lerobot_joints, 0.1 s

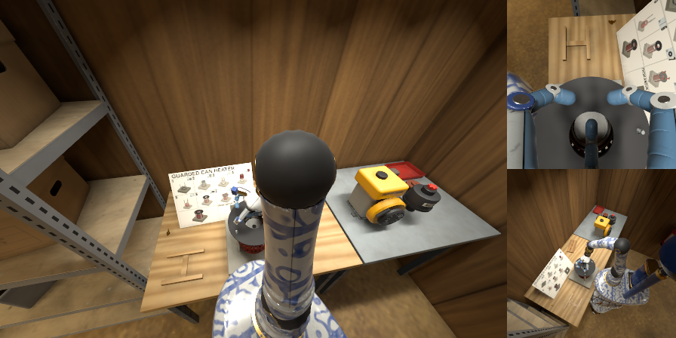R joints -19 6 -53 137 48 57 -14, 366 -27 269, 23 51 -83, 64 -72 -27, 46, tips 0 -31 132, 27 15 133, -27 16 133. Torso joints 591. Base. Camera 13 110 843, 65 -36 -67, -49 -87 0
{"j1.pos": -18.8, "j2.pos": 6.4, "j3.pos": -52.6, "j4.pos": 136.6, "j5.pos": 47.6, "j6.pos": 57.1, "j7.pos": -14.2, "grip.pos": 33, "thumb_x.pos": 0.0, "thumb_y.pos": -31.4, "thumb_z.pos": 132.5, "index_x.pos": 26.9, "index_y.pos": 15.3, "index_z.pos": 132.7, "middle_x.pos": -26.9, "middle_y.pos": 15.7, "middle_z.pos": 132.8, "t1.pos": 591.3, "forward.pos": 0.0, "left.pos": 0.0, "turn_left.pos": 0.0}

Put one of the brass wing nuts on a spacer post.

{"j1.pos": -23.2, "j2.pos": 5.7, "j3.pos": -49.7, "j4.pos": 135.4, "j5.pos": 47.2, "j6.pos": 53.3, "j7.pos": -7.1, "grip.pos": 42, "thumb_x.pos": 0.0, "thumb_y.pos": -37.1, "thumb_z.pos": 139.3, "index_x.pos": 32.3, "index_y.pos": 18.8, "index_z.pos": 139.1, "middle_x.pos": -32.3, "middle_y.pos": 18.6, "middle_z.pos": 139.1, "t1.pos": 591.3, "forward.pos": -0.1, "left.pos": -0.1, "turn_left.pos": 0.0}
